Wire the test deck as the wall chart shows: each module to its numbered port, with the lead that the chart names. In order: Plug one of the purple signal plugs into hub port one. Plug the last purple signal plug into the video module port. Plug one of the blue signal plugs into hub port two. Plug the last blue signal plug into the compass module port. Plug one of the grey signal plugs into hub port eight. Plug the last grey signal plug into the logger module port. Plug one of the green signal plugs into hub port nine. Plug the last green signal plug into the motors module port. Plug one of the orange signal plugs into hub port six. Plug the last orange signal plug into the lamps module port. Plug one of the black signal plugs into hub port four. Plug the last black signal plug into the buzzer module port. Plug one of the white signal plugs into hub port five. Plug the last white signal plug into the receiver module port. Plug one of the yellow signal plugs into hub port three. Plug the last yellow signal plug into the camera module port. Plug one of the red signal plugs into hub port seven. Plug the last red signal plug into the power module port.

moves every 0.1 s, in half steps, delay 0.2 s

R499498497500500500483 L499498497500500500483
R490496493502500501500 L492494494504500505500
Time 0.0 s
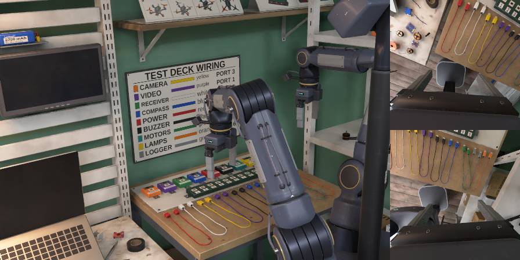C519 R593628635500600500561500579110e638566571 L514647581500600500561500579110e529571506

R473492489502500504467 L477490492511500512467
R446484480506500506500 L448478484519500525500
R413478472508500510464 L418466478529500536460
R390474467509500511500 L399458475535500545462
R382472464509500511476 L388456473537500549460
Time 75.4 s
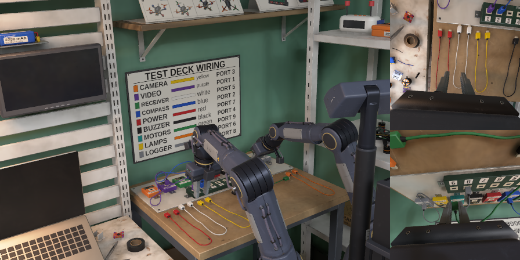C519 R554688701463573558416500446015e611628599 L496677601489598518585500553027e530626517

hold
R502512497
R503526495e486504495
R503534495e480506494
R502528497502500501500e483506496
R504522498e488506499
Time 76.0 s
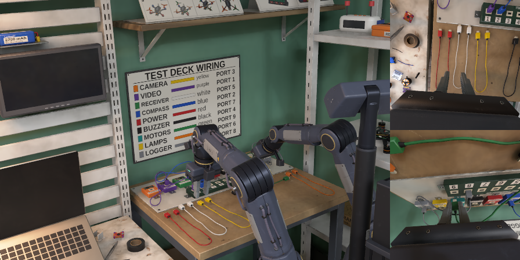C519 R554693700463573558416500446015e609629599 L496677601489598518585500553027e530625517

R503516499e488506499
R501516498e487506501
R501518498e487504501
R501520498e486506503
R500524500e485508504
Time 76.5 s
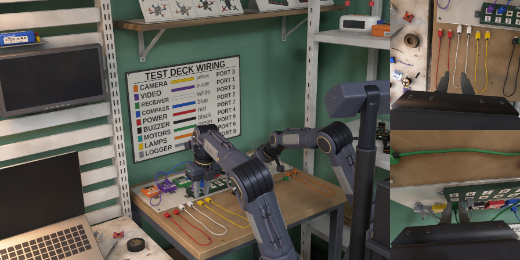C519 R554697700463572559416500446015e606630598 L496677601489598518585500553027e530625517

R502526501e485510504
R502520501e488508504
hold
hold
R503510499
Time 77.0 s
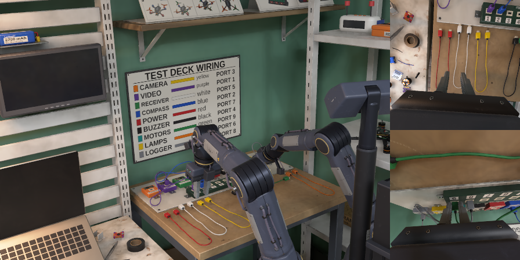C519 R554698700462571559416500446015e605630598 L496677601489598518585500553027e530625517

R503502499495500497511
Re485506497
hold
R500500500
R501496498
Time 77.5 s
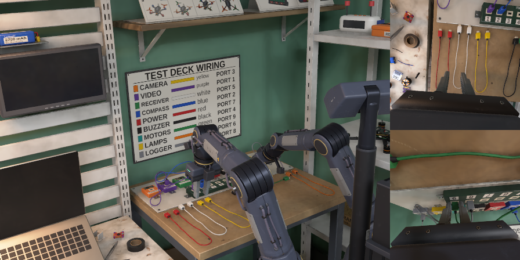C519 R554699700463573558416500446026e603631597 L496677601489598518585500553027e530626517

R504490493
R509480487
R515462478501498498500
R517448475506490492500
R516434477516466477500
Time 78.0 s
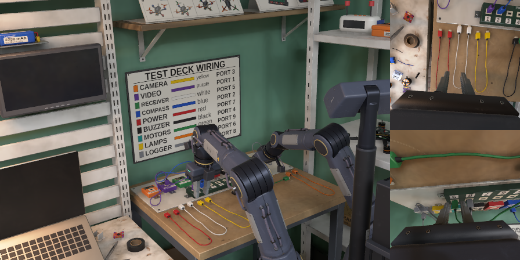C519 R555695698463573558416500446026e605630594 L496677601489598518585500553027e530625517

R514428483527442460500
R517430485536426450500
R523434484542418444500
R541448479544416443500
R557460473546414442500
